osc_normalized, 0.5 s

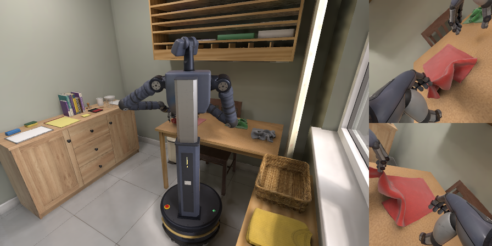R 421 -21 172, 15 4 -99, 96 22 16, 60, tips 15 9 124, 21 84 125, 4 84 125, -13 85 121, -27 87 109. L 413 215 138, 16 -7 -98, -89 41 -18, 61, tips 15 -9 124, 21 -85 125, 4 -84 125, -12 -84 121, -27 -87 109. Base. Camera -1218 -146 788, 91 14 -39, 13 -99 -3

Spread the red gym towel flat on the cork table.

[-0.148, 0.184, -0.066, -0.013, 0.028, -0.137, -0.26, 0.000, 0.000, 0.000, 0.000, 0.000, 0.000, 0.000, 0.000, 0.000, 0.000, 0.000, 0.000, 0.000, 0.000, 0.000, -0.134, 0.165, -0.196, 0.000, 0.009, -0.147, -0.26, 0.000, 0.000, 0.000, 0.000, 0.000, 0.000, 0.000, 0.000, 0.000, 0.000, 0.000, 0.000, 0.000, 0.000, 0.000, 0.000, 0.000, 0.000]
